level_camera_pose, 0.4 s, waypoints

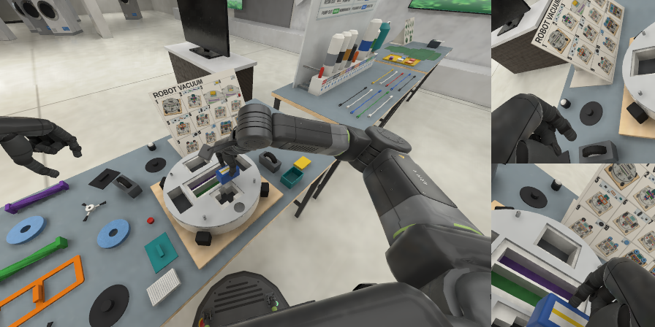R -55 394 329, 0 100 -7, -60 6 80, 18, tips 14 24 124, 15 70 125, 6 45 62, -10 43 56, -22 42 51. L -402 274 246, 1 100 -1, -17 0 -99, 27, tips 15 -17 125, 15 -76 126, 6 -44 74, -10 -40 66, -21 -39 60. Base. Head -11 46. Camera 1377, 1 75 67, 100 -1 0
R486599332500600493440506580018t500500500i500500500m500500500r500500500l500500500 L399569312501600499483500401027t500500500i500500500m500500500r500500500l500500500 B500500500 E500500

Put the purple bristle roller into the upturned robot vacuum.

R486604321502600492434507575003t503522494i504478494l501499501 L376582316500600500507500400026t500499500i500501500m500500501l500500499
